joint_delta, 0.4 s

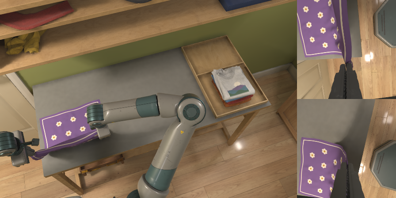R joints 140 41 -109 129 -63 78 -13, 448 -174 1081, 20 1 -98, -98 -5 -20, 3. L joints 132 39 -96 129 117 -87 0, 432 151 1092, 20 1 -98, -98 -4 -20, 2. Torso joints 595. Base. Camera -59 -235 2191, 47 -14 -87, -30 -95 -1

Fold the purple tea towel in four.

R438483469455490488461497 L443495462463481514457502
